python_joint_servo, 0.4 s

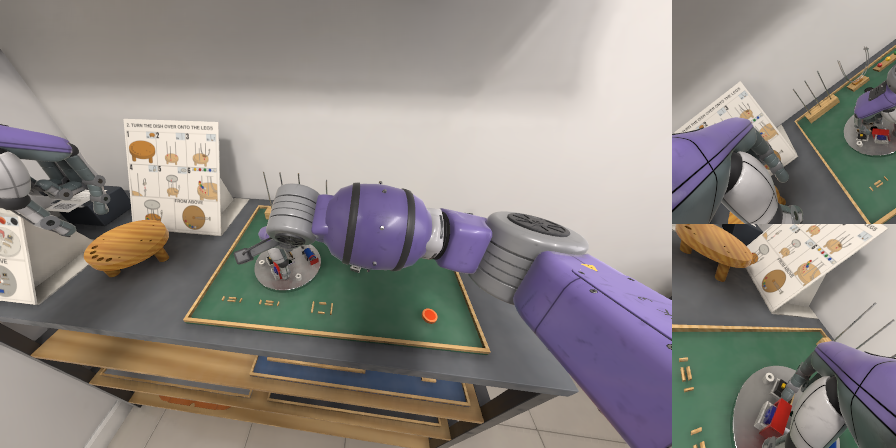R joints 105 12 -83 97 47 -72 54, 514 125 42, 0 -1 -100, 83 55 -1, 28, tips 15 17 124, 15 76 125, 6 44 67, -10 41 60. L joints 130 89 -69 124 91 -83 28, 421 332 250, 1 0 -100, -99 15 0, 16, tips 15 -25 124, 15 -69 126, 7 -44 74, -10 -40 66. Torso joints 385. Base. Head 0 39. Camera 186 0 425, 78 0 -63, 0 -100 0
right.servo_j([1.829, 0.201, -1.456, 1.687, 0.818, -1.259, 0.934])
right.gripper.move(0.028)
right.move_thumb(0.015, 0.017, 0.124)
right.move_index(0.015, 0.076, 0.125)
right.move_middle(0.006, 0.044, 0.067)
right.move_ring(-0.010, 0.041, 0.060)
left.servo_j([2.266, 1.555, -1.200, 2.170, 1.581, -1.443, 0.487])
left.gripper.move(0.016)
left.move_thumb(0.015, -0.025, 0.124)
left.move_index(0.015, -0.069, 0.126)
left.move_middle(0.007, -0.044, 0.074)
left.move_ring(-0.010, -0.040, 0.066)
torso.move(0.385)
base.move(0.000, 0.000, 0.000)
head.move(-0.001, 0.681)

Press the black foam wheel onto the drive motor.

right.servo_j([1.838, 0.201, -1.448, 1.690, 0.829, -1.269, 0.932])
right.gripper.move(0.027)
right.move_middle(0.006, 0.044, 0.073)
right.move_ring(-0.010, 0.040, 0.065)
left.move_thumb(0.015, -0.025, 0.125)
left.move_index(0.015, -0.068, 0.126)
left.move_middle(0.007, -0.044, 0.073)
head.move(0.001, 0.681)
